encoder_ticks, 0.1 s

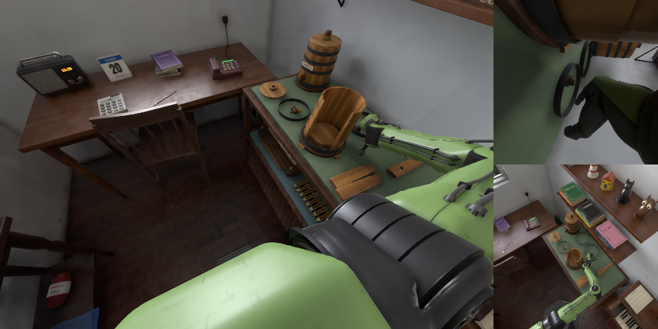R joints -31 80 79 -40 37, 361 -758 848, -16 -85 -51, 99 -15 -6, 34, tips 15 13 125, 15 80 125, 6 44 74, -10 40 66. Torso joints 645. Base. Camera 114 -29 1387, 50 -22 -84, -41 -91 0
1694,2954,2948,1588,2465,34,15,13,125,15,80,125,6,44,74,-10,40,66,645,0,0,2048

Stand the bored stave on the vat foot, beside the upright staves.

1666,2976,2893,1672,2493,33,15,14,125,15,80,125,6,44,74,-10,41,65,645,0,0,2048
